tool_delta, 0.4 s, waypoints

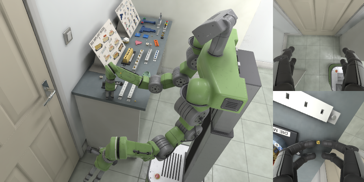R -162 1083 1004, -12 99 -2, 13 0 -99, 14, tips 18 -15 131, 18 15 131, -18 15 131, -18 -15 131. L -153 905 403, -44 89 12, 26 0 97, 126, tips 18 74 147, 18 -74 147, -18 -74 147, -18 74 147. Base. Camera 1085, 2 71 70, 100 -3 0

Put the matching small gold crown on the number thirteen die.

R500500500500500500486t500507500i500491500m500491500r500509500 L500500500 B500500500
